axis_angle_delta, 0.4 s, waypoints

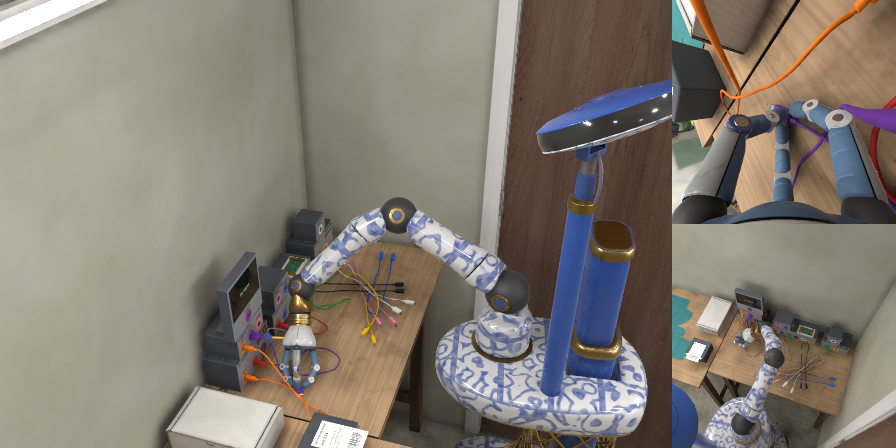R 575 199 857, -8 69 -72, 8 -72 -69, 11, tips 0 -5 145, 16 7 146, -16 7 146. Base. Camera 140 1453 2189, 20 -82 -54, -98 -21 -4

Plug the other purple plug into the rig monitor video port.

position: 0.1 -0.3 1.9; rotation: -0.35 0.93 -0.09 0.1; gripper: 0.0; thumb: 0.0 0.3 -0.1; index: -0.7 -0.2 -0.3; middle: 0.6 -0.1 -0.2
base: 0.0 0.0 0.0
